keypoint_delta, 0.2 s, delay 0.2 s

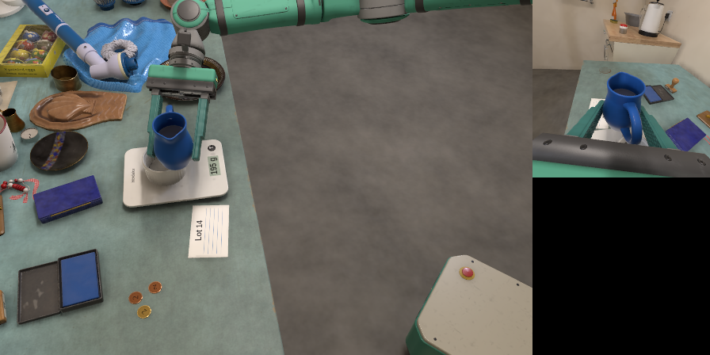R -172 648 637, -9 52 -85, -100 -1 9, 74. Camera 1547, 0 75 66, 100 -1 0

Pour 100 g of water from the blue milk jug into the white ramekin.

R485493582464542525487533540
